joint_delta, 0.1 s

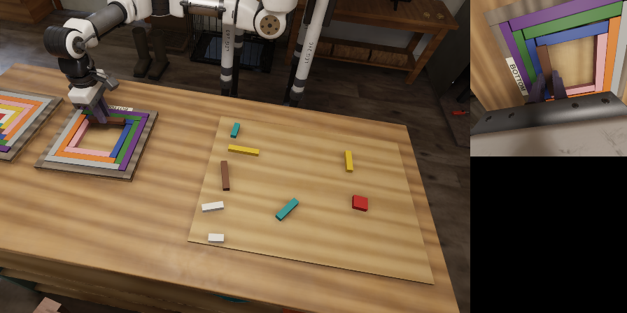R joints 92 92 -85 85 -84 96 -100, 613 -424 59, -1 7 -100, 100 6 0, 16. Torso joints 577. Base. Camera 1125 13 641, -61 -6 -79, -17 98 6

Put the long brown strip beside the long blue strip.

R499499497502496497503492
